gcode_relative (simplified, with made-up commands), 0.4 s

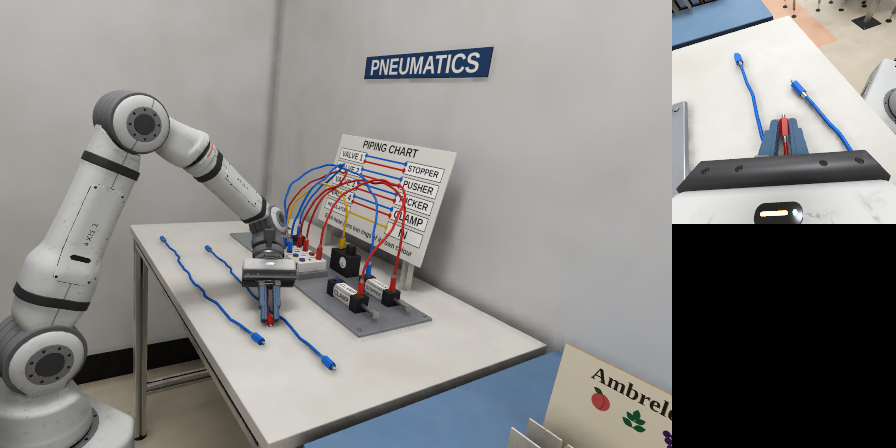R 360 -250 837, -58 -45 -68, -61 79 0, 14. Base. Camera -343 -658 1240, 90 37 -24, 40 -91 11

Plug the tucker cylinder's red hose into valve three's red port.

G91 G1 X1.2 Y1.3 Z13.3 A-0.1 B-0.7 C-0.2 S0.4
